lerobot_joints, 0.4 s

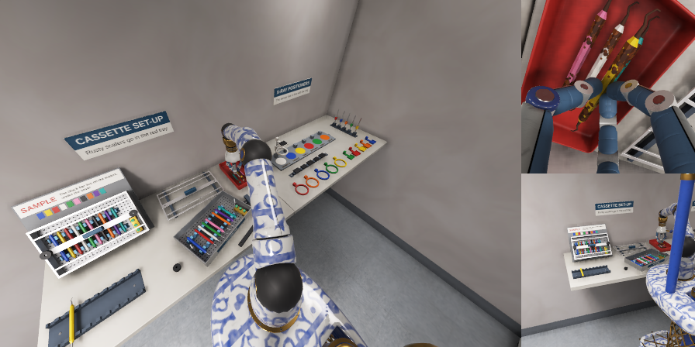R joints 32 62 22 54 -21 68 -101, 635 -237 57, 0 -1 -100, 2 100 -1, 4, tips 0 -15 147, 6 4 146, -7 4 146. Torso joints 557. Base. Camera 3 99 734, 55 -45 -71, -64 -77 0
{"j1.pos": 31.8, "j2.pos": 61.5, "j3.pos": 22.0, "j4.pos": 53.6, "j5.pos": -21.2, "j6.pos": 67.9, "j7.pos": -101.3, "grip.pos": 3, "thumb_x.pos": 0.0, "thumb_y.pos": -15.2, "thumb_z.pos": 146.7, "index_x.pos": 6.1, "index_y.pos": 3.7, "index_z.pos": 145.9, "middle_x.pos": -6.7, "middle_y.pos": 3.7, "middle_z.pos": 146.2, "t1.pos": 556.6, "forward.pos": 0.0, "left.pos": 0.0, "turn_left.pos": 0.0}

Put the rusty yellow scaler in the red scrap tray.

{"j1.pos": 31.8, "j2.pos": 63.5, "j3.pos": 21.5, "j4.pos": 54.3, "j5.pos": -21.6, "j6.pos": 65.2, "j7.pos": -101.1, "grip.pos": 0, "thumb_x.pos": 0.0, "thumb_y.pos": -9.7, "thumb_z.pos": 144.4, "index_x.pos": 0.9, "index_y.pos": 0.2, "index_z.pos": 142.8, "middle_x.pos": -0.7, "middle_y.pos": -0.2, "middle_z.pos": 142.7, "t1.pos": 556.6, "forward.pos": 0.0, "left.pos": 0.0, "turn_left.pos": 0.0}
